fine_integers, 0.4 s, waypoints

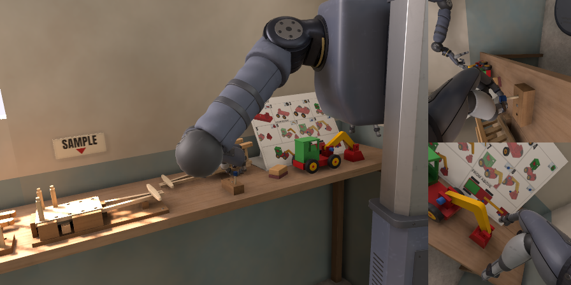R 537 -229 121, -2 -1 -100, 90 43 -2, 96, tips 15 -13 123, 24 104 125, 6 106 125, -10 40 66, -21 38 59. L 333 322 72, 68 -11 -73, 16 99 0, 2, tips 15 -36 124, 16 -60 125, 7 -44 67, -10 -40 59, -21 -39 54. Base. Camera -732 455 443, 97 -6 -24, -8 -99 -7
53662,-22932,12130,-16609,-26468,259,9600,1486,-1253,12285,2395,10449,12474,594,10578,12545,-991,4015,6610,-2138,3850,5937,33299,32154,7196,1974,23786,-752,153,1492,-3556,12369,1568,-5985,12473,686,-4432,6724,-972,-4002,5910,-2114,-3934,5376,0,0,0

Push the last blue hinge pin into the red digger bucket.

55271,-22229,8467,-14585,-26225,-1104,9572,1492,-1267,12315,2403,10628,12449,589,10597,12542,-975,4026,6594,-2115,3848,5937,33751,28472,10784,2349,24383,-764,34,1593,-4742,11950,1754,-4831,12076,689,-4435,6324,-967,-4149,5660,-2128,-4076,5175,6,2,2
